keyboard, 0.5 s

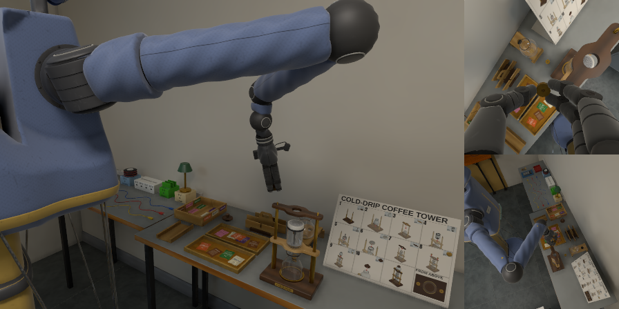R 165 390 1085, 24 95 20, 0 20 -98, 17, tips 0 -20 177, 15 20 178, -15 18 178. Base. Camera 735, 1 25 97, 100 -2 0

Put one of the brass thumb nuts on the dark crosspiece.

> d3 s41 k13 q45 x14
